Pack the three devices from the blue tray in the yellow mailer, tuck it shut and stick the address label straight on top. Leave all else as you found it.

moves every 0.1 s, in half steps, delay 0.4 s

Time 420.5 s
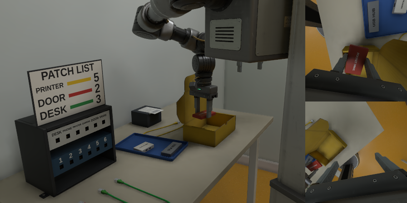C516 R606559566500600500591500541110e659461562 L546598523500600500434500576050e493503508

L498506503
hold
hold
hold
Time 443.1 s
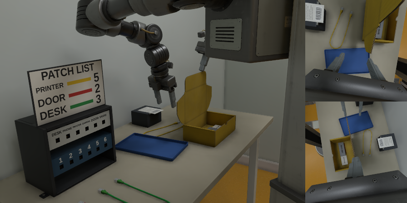C516 R551558567464590474421485560000e628465566 L507585525516597521571503430068e447497481

R540546471
R533558476
R524562482
R515564488
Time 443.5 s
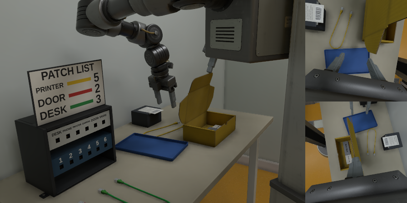C516 R559559561464590474421485560000e637465566 L507585525516597521571503430068e447497481

R506564494
R496560502
R486554510
R481546514
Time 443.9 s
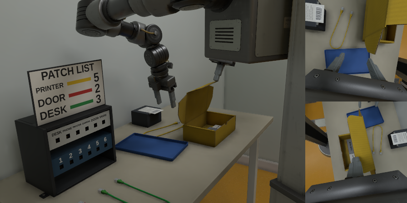C516 R565569556464590474421486560000e642472567 L507585526516597520571503430068e447497481

R480540516
R481528514
R483520511
R490510508
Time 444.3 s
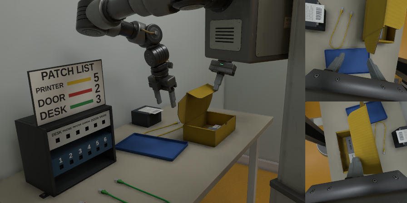C516 R564580557464590474421486559000e640480567 L507585526516597520571503430068e447497481

hold
hold
R500504500
L500500500
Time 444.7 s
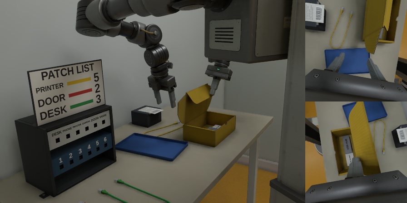C516 R561585560465590474421486560000e635484567 L507585526516597520571503430068e447497481

R506492494
R518474488e521476502
R531454482e539460502
R545442482e556454498
R564450494501500498522e573468495
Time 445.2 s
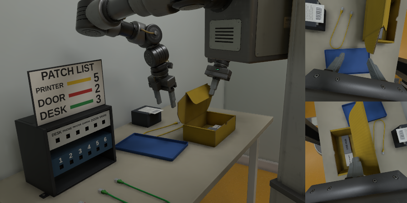C516 R560585560464590474421486560000e635485567 L507585526516597520571503430068e447497481

R583472516502498497500e576486490
R590500542503496492540
R579516562504494491538e538504494
R551520579505492489540e504512501
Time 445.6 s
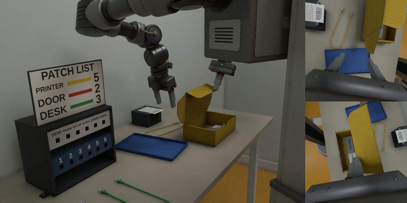C516 R566577557464590474421486560000e642478567 L507585526516597520571503430068e447497481

R513512593505492489527
R482506601504494491516
R461508599504494491500
R445516588505494492500
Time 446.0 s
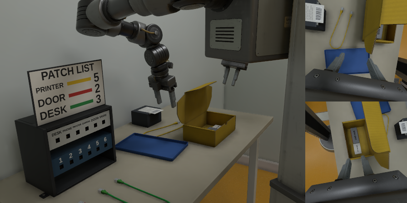C516 R583575564469592475419488558038e655476565 L507585526516597520571503430068e447497481

R431526577507494490500
R423532559505496492500
R423532545504496493500
R431526532503496495500
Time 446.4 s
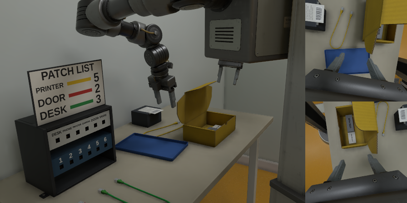C516 R582577583476594476416492553068e643478567 L507585526516597520571503430068e447497481

R449518519503498495500
R472510510
R489504505
hold
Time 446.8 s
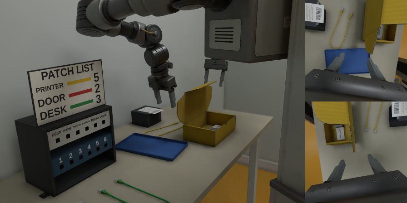C516 R568583596482596478414495550068e616485565 L507585526516597520571503430068e447497481

hold
hold
R499500494502500501500 L504500508
R499500487 L512500515502500501500
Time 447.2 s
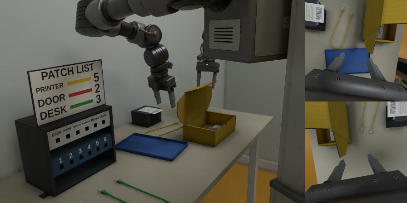C516 R561585599484596478413497549068e603491561 L507585526516597520571503430068e447497481

R497498486499500502500 L515498517504500501500
R494500487498500503500 L515498514
R496500488498500503500 L509500508503500499500
R499500487497500501500 L509500504502500497500
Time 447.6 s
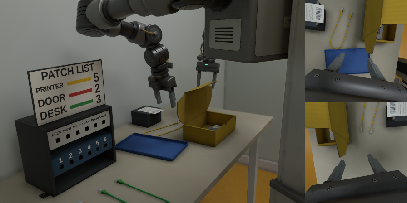C516 R561585599484596479413496549068e604491562 L507585526516597520571503430068e447497482

R507502483496506499500 L515502495501492496500
R514504478495516497500 L524502489499484494500e507502507
R527504470493524496500 L535502483499474494500
R534504463491530496500 L545502479498468492500
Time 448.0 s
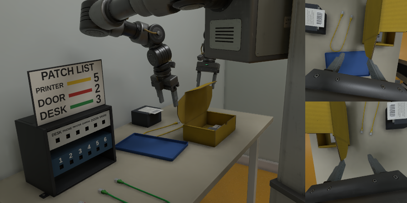C516 R561585597483596479413495549068e607489563 L510585529516596522571505430068e449497484

R529504457489528498500 L551502484499470490500
R521504454491524499500 L552502491501476491500
R507502452493514500500 L546502504503486492500
R499500451492506502500 L543500514504494493500
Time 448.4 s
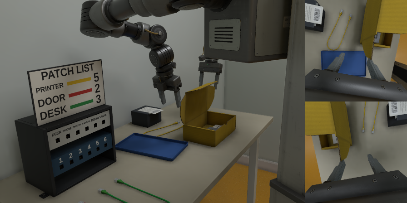C516 R564585594483596478418498557068e613488564 L513586526516596522577502436068e450498484

R487500453492498504500 L538500525508502496500
R481500456496490507500 L535500530508510498500
R477498466501472513500 L527498532511528505500
R474494474508454517500 L519494529513546513500e519482522
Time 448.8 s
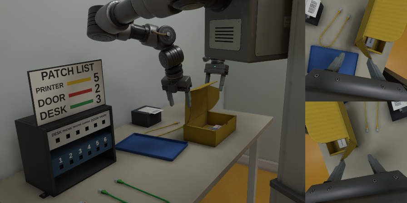C516 R569586585481595476427502569068e625488567 L523586524518595525586497449068e455502487

R478492479511444519500 L511492527513556516500
R482492481511446517477 L512492522513554516477
R492496487508466510500 L506496513508534510500
L504498505504514505500
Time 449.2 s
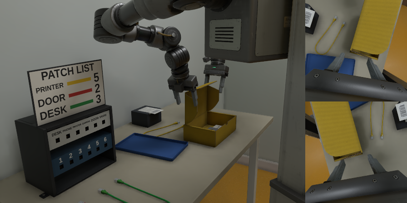C516 R566586577478594472421500562068e627489567 L530586529521594528581499442068e459503491

R498500499499498502500
hold
hold
hold
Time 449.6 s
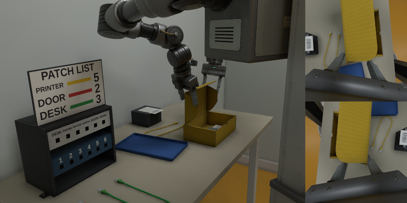C516 R562585574478593472406488532049e625487567 L532585533521593529556512418066e462500494

hold
R508506491504502505500 L508506491503500502500
R517512482506502509500 L514512483506500509500
R528520475510502514500 L525520473510500514500
R534524474512500518500 L534524474512500518500
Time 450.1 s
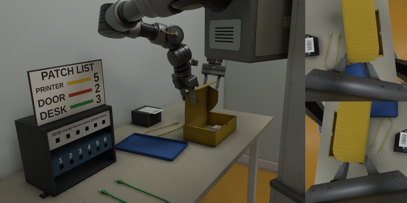C516 R562585573478593471406487531045e625487567 L532585534521593529555513418045e462499494

R539530473514500519500 L539532473512500518500
R540536471514500519500 L539538473514500519500
R538540472510500514500 L538542472512500515500
R534544477507500512500 L534544474508500510500e569534519
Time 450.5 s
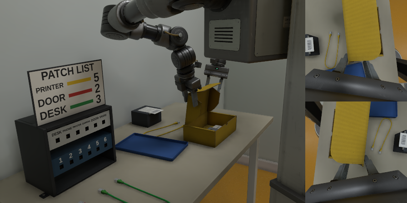C516 R565587571473593476407481531045e633488567 L534587531516593533555519418045e466501496

R526544481 L526544479503500507500e548534510
R522544485 L518544483e532536499
R513534492500500500500 L510536488e513528494
R508526496 L504526493e507520493
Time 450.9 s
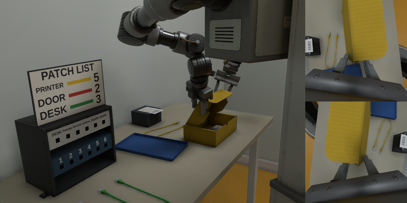C516 R572593565462591484410467528046e649494566 L542593525505591542551533421045e480508502

R503514499 L502514497
hold
hold
hold
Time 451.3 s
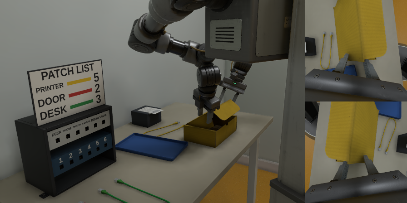C516 R577602562458590486411463527046e654501564 L546602521502590543550536422046e488515503

hold
R497486505503494499500 L494486501501506503500
R493470510504488501500 L488470504501512506500
R490456515503490499500 L482456505498510503500
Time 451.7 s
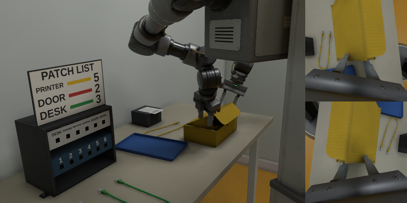C516 R577603562459590486411463527046e654501564 L546603521502590543550536421046e488515503

R491452521501496496500 L477452502496504499500
R492450526500500493500 L471448497495500497500
R497446529499502490512 L463454498493498496495
R500430512497510483500 L447470515496494492500e424468474
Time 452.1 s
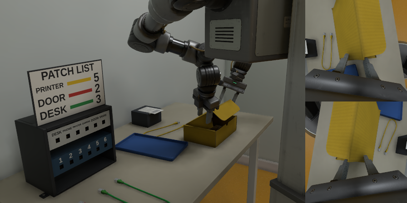C516 R577599563459590486410463522045e654499564 L545599521502590543545538419045e487513503

R499416487496518473524 L430492540500490486490e395490445
R486422455495524463500 L431518562502486479500e396520429
R473442432496530455504 L440538573503482473495e416538428
R462470413497532450500 L462552583503480471500
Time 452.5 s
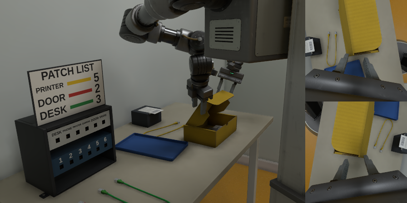C516 R576589568464592486408468523053e652491566 L539590521505592539546533418041e480504503

R458496410500532452500e345480489 L483558587504480469500
R463518418501530458500 L507566588500480467500
R470532433502526463500 L520568583501478465500
R482536455502518475500 L530564570500478467500
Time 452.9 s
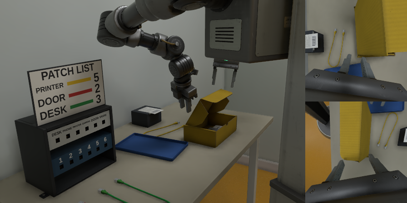C516 R573575559486598487409493540074e640478567 L526594534514590541559526424030e462506492

R490530475502510487500 L533560555500482471500
R498518492502504494500 L534544536499488480500
L531530518500494488500
L522512507
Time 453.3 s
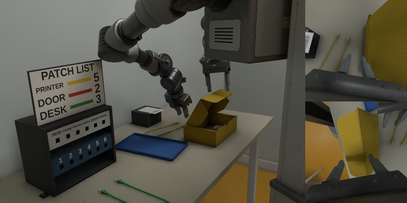C516 R565578544512599488420517557074e611478564 L528607551528586544574510433030e462518487

L509506501501498498500
hold
hold
hold
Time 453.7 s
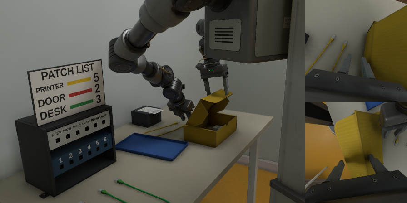C516 R564581542516598488422519560074e604482562 L534615558535582545579500439030e470528487

R491502506492500490500 L505500496
R484506513486500481500 L509500494
R483512511488500485500 L506500494
R492520502496500495500
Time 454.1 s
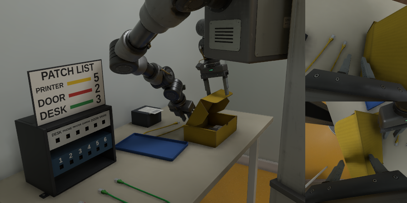C516 R564582542516598488422519560074e604482562 L534615558535582546580500439030e470529487

R509530494508500513500
R519536489520500528500
R523538487525500535500
R518540488526500534500
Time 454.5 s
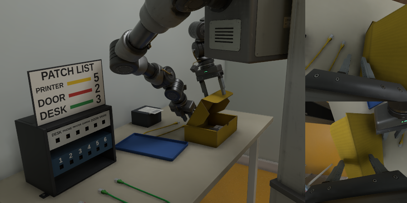C516 R562583544524595481424530558074e597483559 L535615557535582546579500439030e470529486

R511542490520500528500e546532511
R507546493516500523500e534534506
R494540501512500518500e522530503
R487532508510500514500e513530499
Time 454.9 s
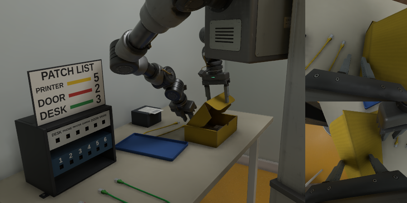C516 R565590542507600494421509561074e606488563 L535615557535582546579500439030e470529486

R481524514508500510500
R483522515506500509500
R489520510504500508500
R496520502504500505500
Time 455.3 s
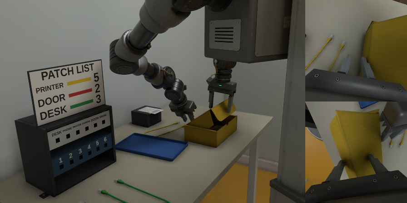C516 R566598541492600506421490560074e614494564 L535615557535582546579500439030e470529486

R504522498506500506500
R510524492506500506518
R519520486497500498500
R524514482489500488521
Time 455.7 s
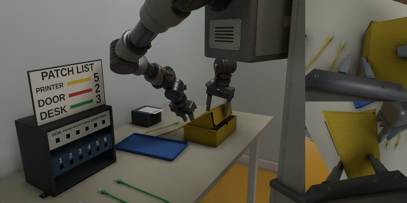C516 R563603543487599510422484560074e615498564 L535615557535582546579500439030e470529486

R517506489490500486500 L500500500
R508504496
R504504498498500496500
hold
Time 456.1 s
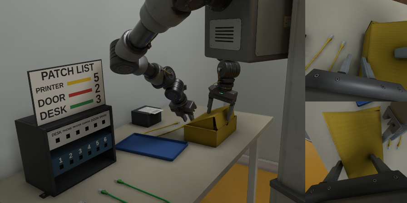C516 R565606541486598511422482560090e617502563 L535615557535582546579500439030e470529486

R506510494492500490500
R509514494488500482500
R506520494488500482500
R505522496490500486500
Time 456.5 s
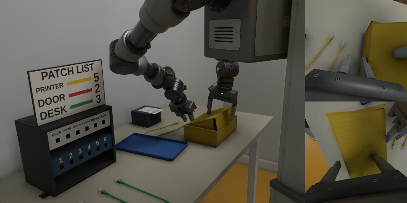C516 R566606541489599508421486560096e616502563 L535615557535582546579500439030e470529486

R502520497491500492500
R501516498494500494500
R501510498
hold
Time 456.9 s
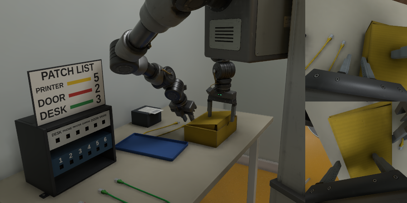C516 R567609540498600502421497561096e613502562 L535615557535582546579500439030e470529486

R501504498
hold
hold
R503474517491500503475 L477484509501496517504e499476516
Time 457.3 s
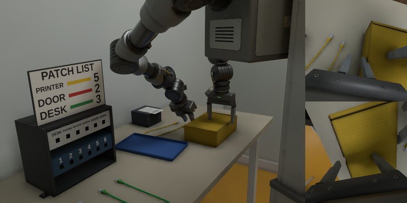C516 R568611540500600500421501561096e611504561 L535615557535582546579500439030e470529486

R506448538483500511460 L457470518502492533508e502458530
R509438563475500520460 L453464524505488544500
R513454571470500524460e594466521 L461474522504488545504
R514466574470500524468e578476513 L464474526505488547500
R511474567474500521500 L458474532505488547507
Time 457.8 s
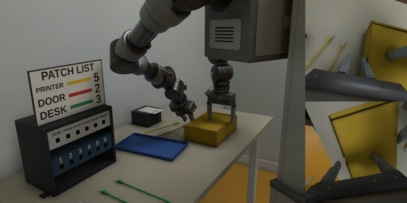C516 R568610540500600498421501561091e613503562 L534615557532583546580503440034e470528487

R505482551480500516500 L447474541505488547500
R502488533488500511500 L441474550505488547500
R500494514494500506500 L444476549507488548500
R502498504 L454482541507488548500
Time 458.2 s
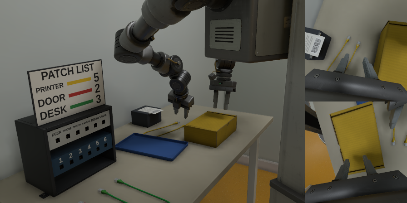C516 R570599556483596478421500561030e633495566 L524607563498586551579533448048e478519497

L462488532507488548500
L466492526505488547500e601516518
L469496522506488545500
L471498522506490538500
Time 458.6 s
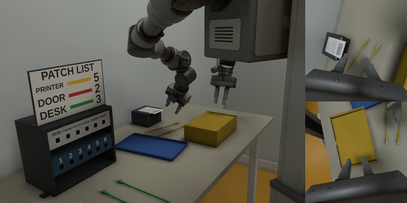C516 R571597562477593470421500561030e635495566 L514603571471580553570556455049e487517502

L476502518506492528500
L480504516503496517500
L487504508502498508500
L493502503
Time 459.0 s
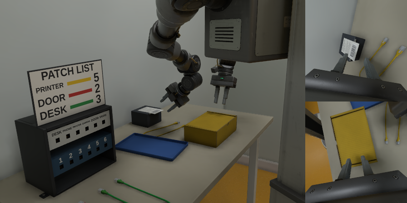C516 R571597562477593470421500561030e635495566 L507601578444563553552577463049e505520505

hold
hold
hold
L489516510e504516493
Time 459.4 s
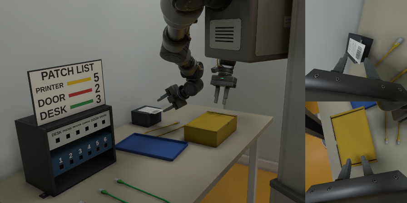C516 R571597562477593470421500561030e635495566 L502602581434553553542585467049e516524504

L477528516500498500500e514528485
L472528520e515530484
L475514520e507518490
L481506514e499512494
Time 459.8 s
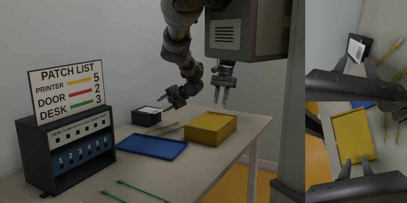C516 R571597562477593470421500561030e635495566 L502602581434553553542585467049e516524504

L490502508e495506497
L495500504
hold
L500500500
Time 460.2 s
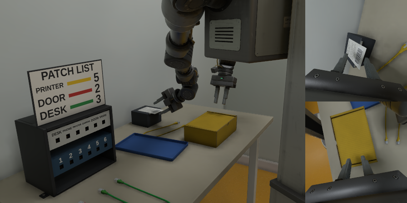C516 R571597562477593470421500561030e635495566 L497607585433553552542585467049e518529501

L500500500500500500460
L500500500500500500460
L500500500500500500460
L501500498500500500469
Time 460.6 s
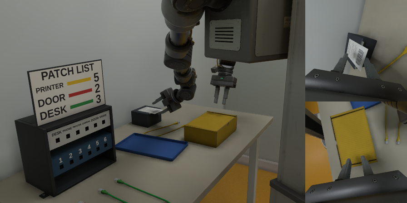C516 R571597562477593470421500561030e636495566 L496607586433553552542585467049e518529501

hold
hold
hold
hold
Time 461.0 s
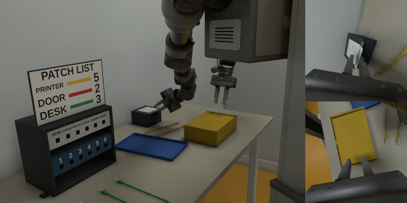C516 R571597562477593470421500561030e635495566 L496607586433553552542585467009e518529501

hold
hold
L497500501
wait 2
L497472501e457484508
L498446499498502499500
L510432492492516495500
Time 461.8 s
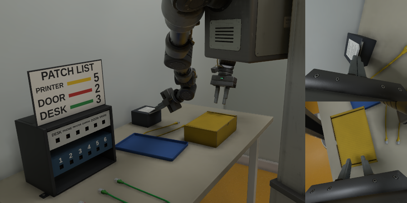C516 R571597561477593470421500561030e635495566 L497607586433553552542585467000e518529501

L525436483483530489500
L533450479480540487500
L539466478479544489500
L540480476481548490500
